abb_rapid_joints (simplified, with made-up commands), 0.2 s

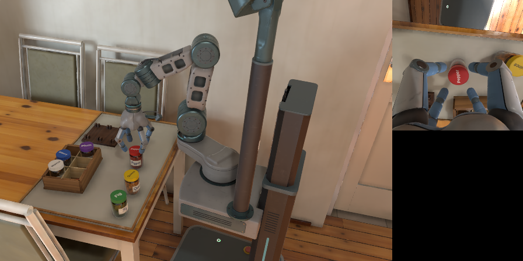R joints 25 -46 -16 141 0 55 -37, 415 6 119, 0 0 -100, 53 85 0, 72, tips 0 -46 157, 46 0 157, 0 46 158, -45 0 157. Torso joints 480. Base. Camera -196 1016 951, 28 -79 -55, -93 -36 4
MoveAbsJ [25.5,-46.2,-15.6,140.9,0.0,54.7,-37.5], v10, fine, tool0;
g_MoveTo 72.4;
Set_thumb [0.0,-45.8,156.9];
Set_index [45.7,0.0,157.1];
Set_middle [0.0,45.6,157.6];
Set_ring [-45.4,0.0,157.3];
Set_torso [480.4];
Set_base [0.0,0.0,0.0];

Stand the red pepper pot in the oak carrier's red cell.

MoveAbsJ [29.2,-52.1,-10.9,141.3,0.0,49.5,-35.3], v150, fine, tool0;
g_MoveTo 49.8;
Set_thumb [0.0,-34.8,156.9];
Set_index [34.7,0.0,157.1];
Set_middle [0.0,33.6,157.6];
Set_ring [-33.4,0.0,157.3];
